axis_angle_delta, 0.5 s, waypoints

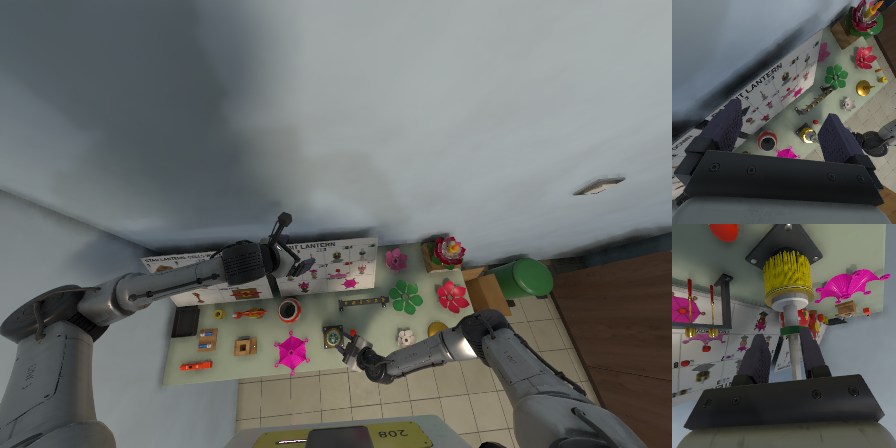R 155 -27 139, 42 60 -68, -84 54 -4, 38. L 401 95 468, 36 -47 -81, -71 -69 9, 94. Base. Camera 219 -4 1058, 40 -2 -91, -6 -100 0

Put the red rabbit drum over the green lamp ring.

right position: 1.5 -3.1 -3.4; rotation: -0.87 0.44 0.24 36.0
left position: 0.0 0.0 0.1
base: 0.0 0.0 0.0
